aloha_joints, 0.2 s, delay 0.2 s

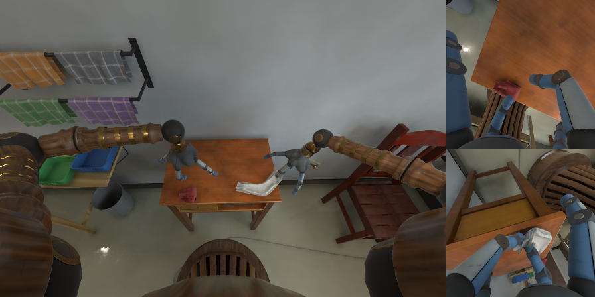R joints 71 70 -116 97 99 -64 -103, 530 -307 23, -17 48 -86, -52 70 49, 1, tips 0 -4 179, 115 0 177, 0 17 180, -116 0 177. L joints 53 75 -111 123 -115 81 61, 513 170 112, 0 0 -100, 97 -23 0, 56, tips 0 38 179, 145 0 158, 0 -38 179, -144 0 159. Torso joints 407. Base. Head 0 54. Camera 101 -10 862, 58 0 -81, 0 -100 -1
[0.921, 1.302, -1.940, 2.139, -1.999, 1.413, 1.064, 0.29, 0.000, 0.038, 0.179, 0.145, 0.000, 0.158, 0.000, -0.038, 0.179, -0.144, 0.000, 0.159, 1.241, 1.230, -2.028, 1.690, 1.723, -1.111, -1.803, 0.01, 0.000, -0.004, 0.179, 0.115, 0.000, 0.177, 0.000, 0.017, 0.180, -0.116, 0.000, 0.177, 0.407, 0.000, 0.000, 0.000, -0.002, 0.951]

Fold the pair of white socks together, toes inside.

[0.921, 1.303, -1.938, 2.140, -1.998, 1.413, 1.065, 0.29, 0.000, 0.038, 0.179, 0.146, 0.000, 0.158, 0.000, -0.038, 0.179, -0.147, 0.000, 0.157, 1.218, 1.329, -2.077, 1.874, 1.532, -1.030, -1.507, 0.00, 0.000, 0.006, 0.172, 0.116, 0.000, 0.177, 0.000, -0.002, 0.169, -0.115, 0.000, 0.177, 0.406, 0.000, 0.000, 0.000, -0.002, 0.951]
